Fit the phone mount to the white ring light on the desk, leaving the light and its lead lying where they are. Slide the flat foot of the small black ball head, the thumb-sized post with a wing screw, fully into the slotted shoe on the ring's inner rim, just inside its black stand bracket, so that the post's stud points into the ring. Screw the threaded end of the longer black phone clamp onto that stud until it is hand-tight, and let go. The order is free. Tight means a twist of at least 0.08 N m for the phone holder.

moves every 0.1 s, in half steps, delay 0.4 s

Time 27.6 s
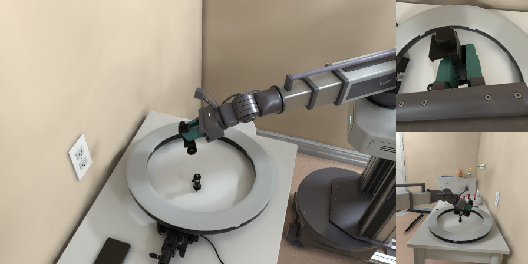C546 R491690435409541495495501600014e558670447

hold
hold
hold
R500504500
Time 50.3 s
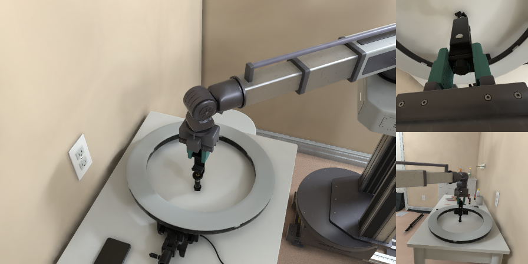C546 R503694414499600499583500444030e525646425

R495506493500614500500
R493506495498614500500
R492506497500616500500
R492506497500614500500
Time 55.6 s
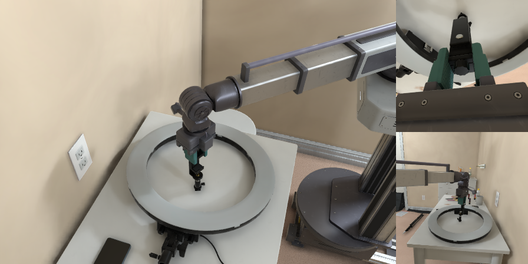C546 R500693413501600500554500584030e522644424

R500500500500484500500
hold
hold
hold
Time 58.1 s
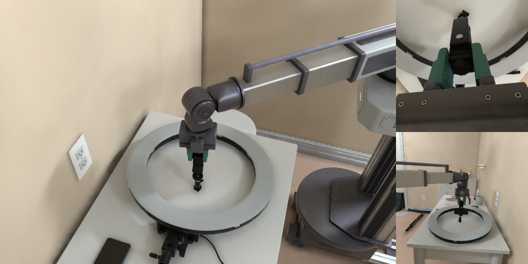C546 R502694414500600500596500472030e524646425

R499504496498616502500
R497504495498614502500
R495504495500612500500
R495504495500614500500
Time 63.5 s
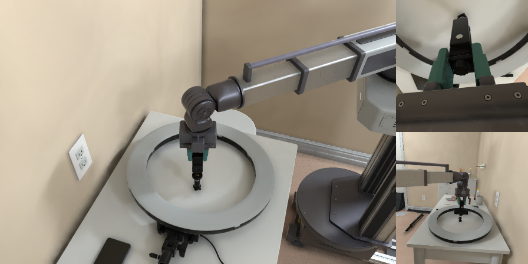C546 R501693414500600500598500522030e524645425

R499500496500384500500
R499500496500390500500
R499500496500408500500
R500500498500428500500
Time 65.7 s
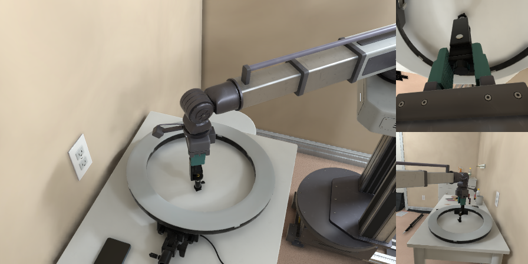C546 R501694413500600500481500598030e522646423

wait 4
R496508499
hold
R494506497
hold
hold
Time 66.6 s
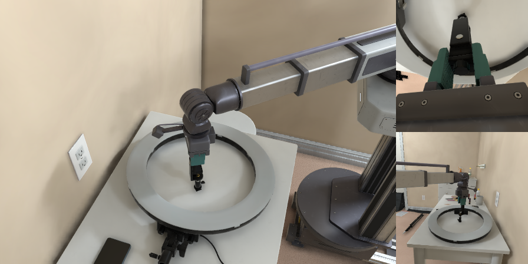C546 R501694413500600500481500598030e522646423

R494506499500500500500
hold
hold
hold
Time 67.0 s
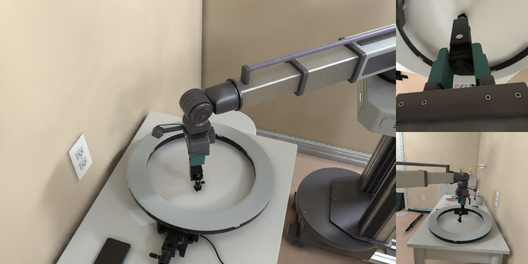C546 R501694413500600500481500598030e522646423

R494506497
hold
R494506499500520500500
R494506499500548500500
R494506501500578500500
R494506501500598500500
R496506501500608500500
R496506501500610500500
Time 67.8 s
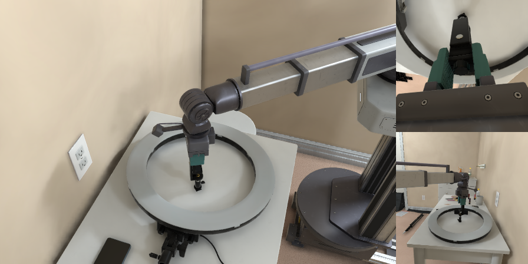C546 R500694413500600500495500600030e522646423

R496506501500612498500
R496506501498614500500
R498506500498614500500
R498504498498610500500
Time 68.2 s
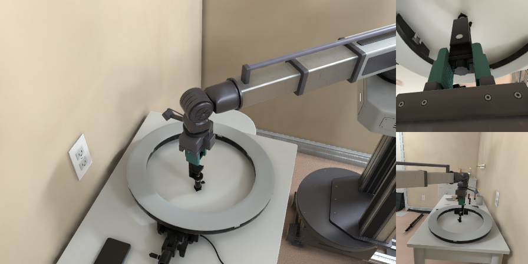C546 R501694414500600500563500578030e522646424

R498504498500610500500
R496504497498612500500
R496504497498612500500
R497504495498614500500
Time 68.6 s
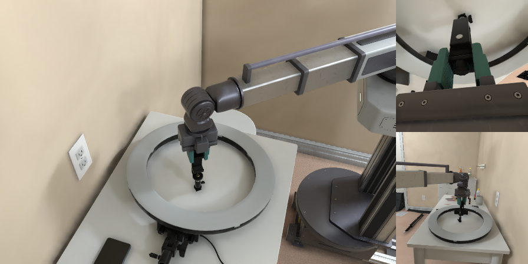C546 R502694414500600500600500509030e523646424

R497504493500612502500
R497504493500610502500
R495504493500612502500
R495504495500612502500
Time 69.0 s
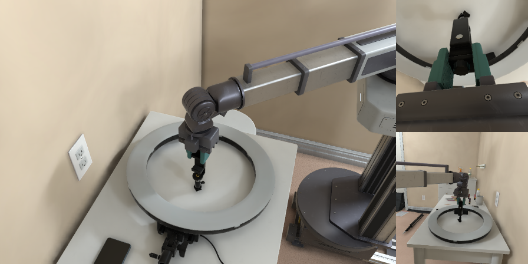C546 R502694414501600500576499435030e524646424

R493504495500612502500
R493504495500612502500
R493504495500612502500
R493504495500612502500
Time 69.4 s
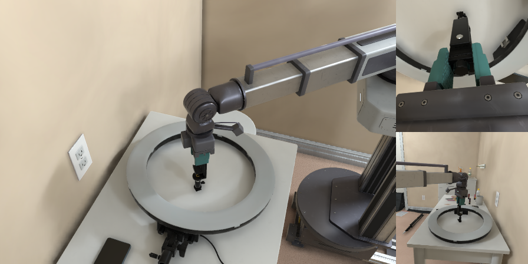C546 R503694413500600500509500400030e525646423

R491504496500612502500
R491504496500610500500
R490504498502612500500
R492504499502612500500
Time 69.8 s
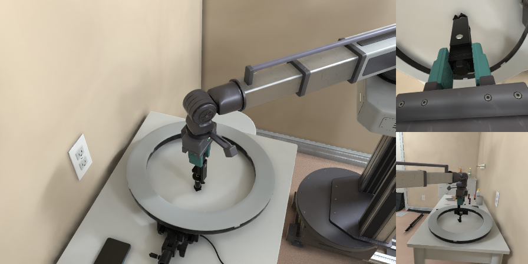C546 R503694412500600500435500424030e524646423

R492504499500600500500
R494504499500580500500
R494504499500550500500
R496504499500522500500
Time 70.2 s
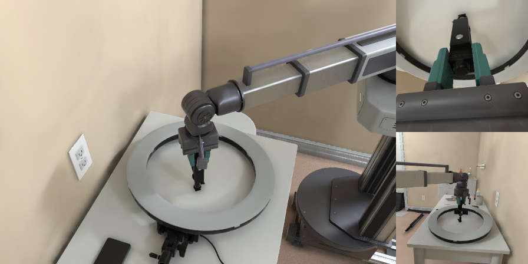C546 R502694412501600500400501492030e523646422

hold
hold
hold
R496506497
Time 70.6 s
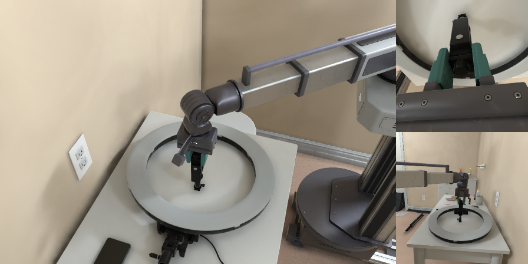C546 R501694412501600500404500529030e523646422

R496508497
hold
hold
R494506497
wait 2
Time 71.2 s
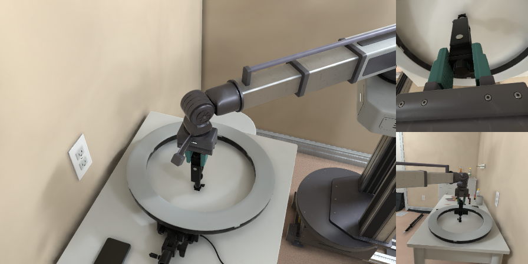C546 R501694412500600500404500529030e523646422

R494506497500500500500
hold
hold
hold
R494508497
hold
R494506497
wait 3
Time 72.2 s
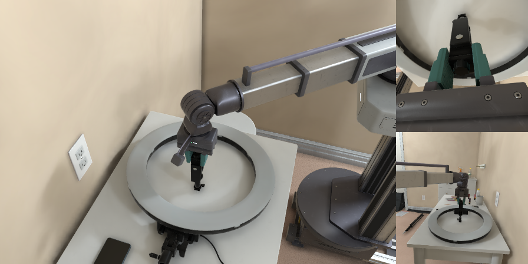C546 R501694412500600500404500530030e523647422

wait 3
R494508497
hold
R494506497
hold
hold
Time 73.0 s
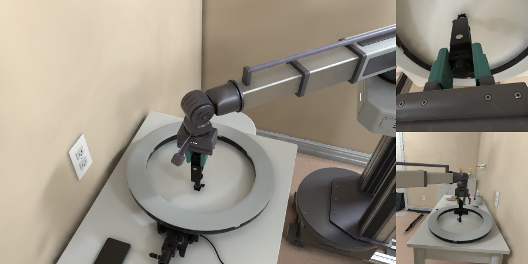C546 R501694412500600500404500530030e523646422

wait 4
R494508497
hold
R494506497
hold
hold
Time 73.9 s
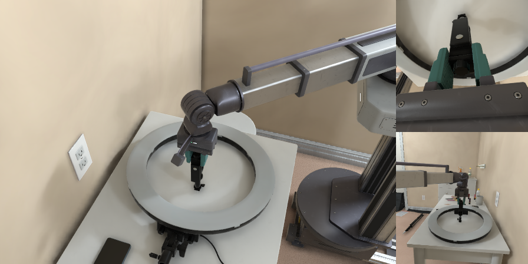C546 R501694412500600500404500530030e523646422

hold
hold
hold
hold
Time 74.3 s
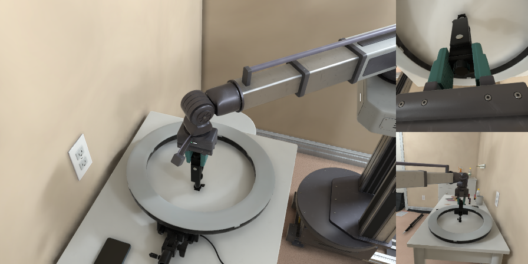C546 R501694412500600500404500530030e523646422

R494508497
hold
R494506497
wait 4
R492506497500520500500
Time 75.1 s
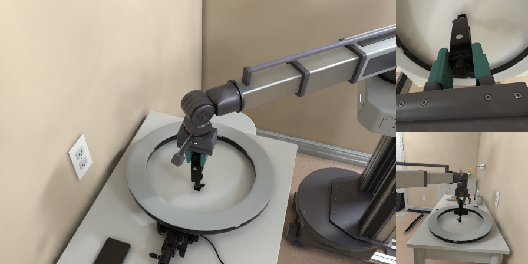C546 R501694412500600500404500530030e523646422

R492506499500538500500
R492506499500550500500
R492506499500548500500
R492506499500534500500
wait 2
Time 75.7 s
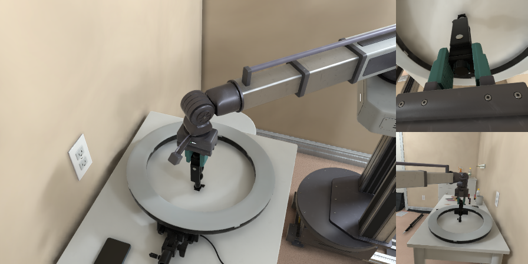C546 R501694412500600500410500544030e523646422

hold
R494502499
R494494499e500488500
R494486499e500482500
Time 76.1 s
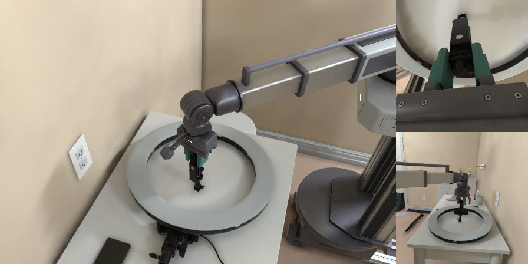C546 R501694412500600500420500560030e522646422

R496482499e500482500
R502486500
hold
hold
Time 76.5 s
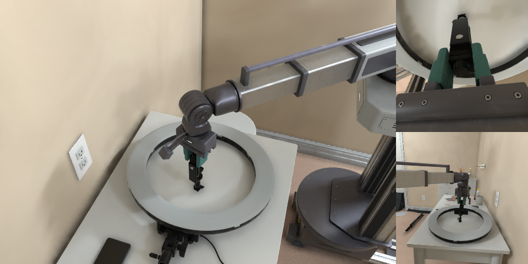C546 R500694411500600500420500561030e522645422

hold
R503498505491496503500
R506498509481492507500
R511494518472490511500
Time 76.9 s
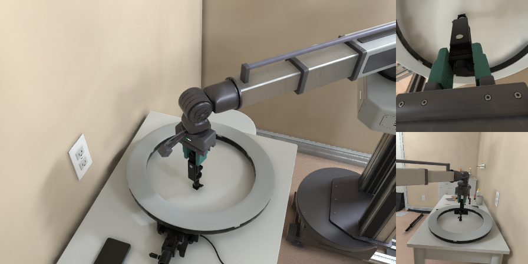C546 R500692411500600500420500561030e522643422

R512490523465488512500
R512486523463486514500
R512482523463486516500
R512476523464488518500
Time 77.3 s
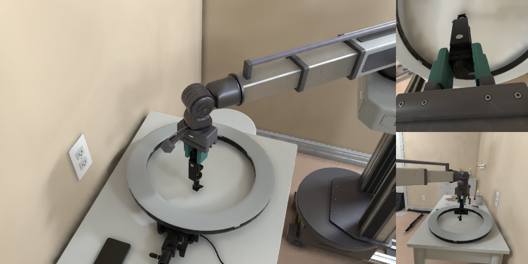C546 R501692413496599488418503557030e526643429

R514472523464488518500
R514468523464488518500
R514464523464488518500
R512460523464490520500
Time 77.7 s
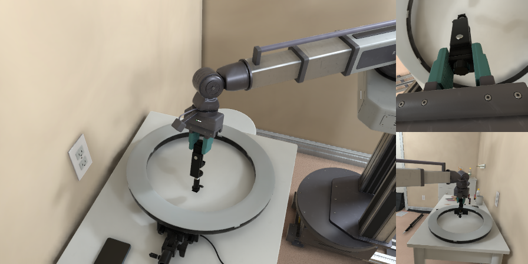C546 R504688418488592462412508547030e533643445

R512456525464490520500
R514452525465490522500
R514452523465492522500
R511460518472494517500
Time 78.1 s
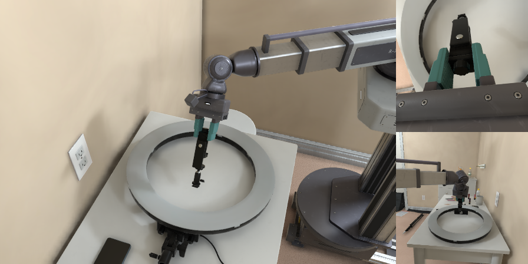C546 R506681422481577439407507537030e540643458

R506470513482496511500
R501484504491498504500
hold
hold
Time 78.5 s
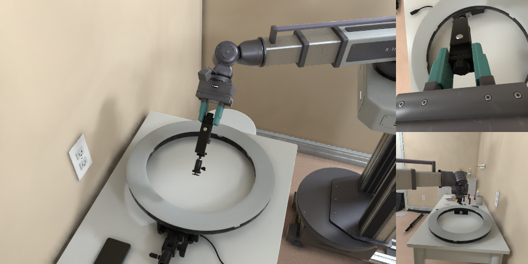C546 R509671427475557422405501531030e546644470

hold
R502502500
R502512500e502512500
R500524500e500526500
R500538500e498536500
R500550500e498544498
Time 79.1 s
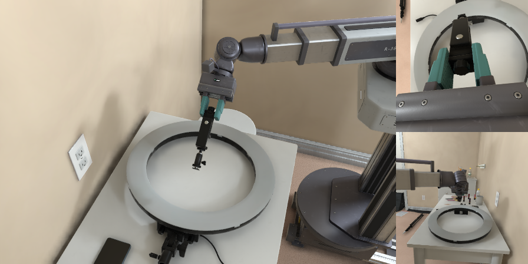C546 R509669428475554419405500530030e546643471

R500560500e498548498
R500558500e498548498
R500552500e500546500
R500552500e500546500
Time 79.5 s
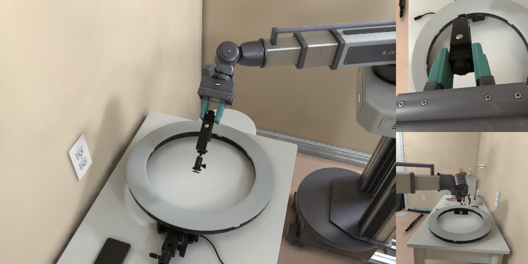C546 R509675428475554419405500530030e546650471

R500554500e498546500
R500552500e500546500
R500552500e500546500
R500550500e500546502
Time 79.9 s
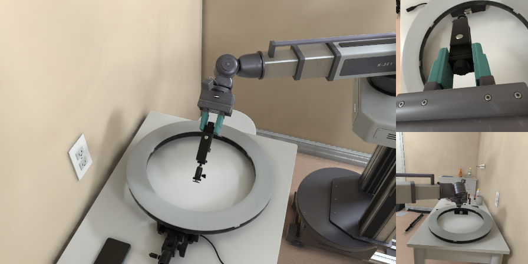C546 R509686428475555420405500530030e546660471

R500554500e500546500
R500552502e500546500
R500548500e500546502
R500540500e501546504
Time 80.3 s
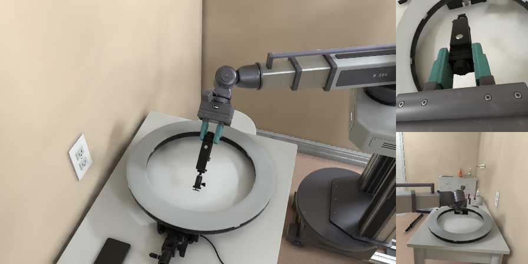C546 R509696428475555420405500530030e546670471

R500526500e502532502
hold
hold
R500500500
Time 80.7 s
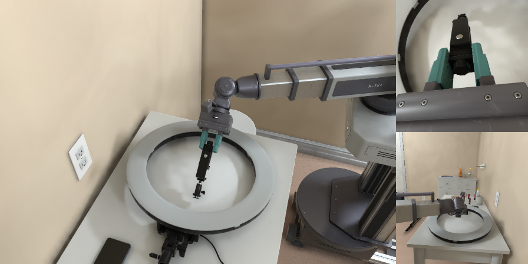C546 R509706428475554420405500530030e546680471

R500500500500500502509
R500502500500498502500
R501506504504498501500
R502516511511500496500
